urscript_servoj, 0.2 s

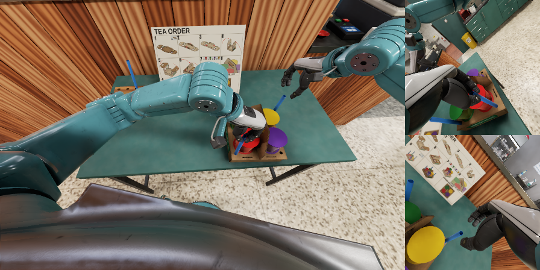R joints 81 50 -66 107 57 -71 37, 575 -211 211, 7 -2 -100, 95 30 7, 41, tips 15 19 125, 24 75 126, 6 75 125. L joints 68 15 -66 122 53 -81 25, 369 -70 174, 1 -4 -100, -38 92 -4, 4, tips 15 -37 124, 23 -55 125, 6 -57 125. Torso joints 274. Base. Camera 147 13 533, 50 10 -86, 20 -98 0
servoj([1.4193, 0.8770, -1.1482, 1.8683, 0.9902, -1.2407, 0.6405]) # right
rq_move(145) # right
set_thumb([0.015, 0.019, 0.125]) # right
set_index([0.024, 0.075, 0.126]) # right
set_middle([0.006, 0.075, 0.125]) # right
servoj([1.1812, 0.2675, -1.1550, 2.1206, 0.9202, -1.4092, 0.4298]) # left
rq_move(244) # left
set_thumb([0.015, -0.037, 0.124]) # left
set_index([0.023, -0.055, 0.125]) # left
set_middle([0.006, -0.057, 0.125]) # left
set_torso([0.274])
set_base([0.000, 0.000, 0.0000])

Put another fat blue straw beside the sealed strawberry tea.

servoj([1.4213, 0.8768, -1.1473, 1.8685, 0.9920, -1.2428, 0.6401]) # right
set_middle([0.006, 0.075, 0.126]) # right
servoj([1.1811, 0.2677, -1.1551, 2.1218, 0.9197, -1.4090, 0.4305]) # left
rq_move(255) # left
set_thumb([0.015, -0.040, 0.124]) # left
set_index([0.023, -0.054, 0.125]) # left
set_middle([0.006, -0.056, 0.125]) # left
set_base([0.000, 0.000, 0.0001])
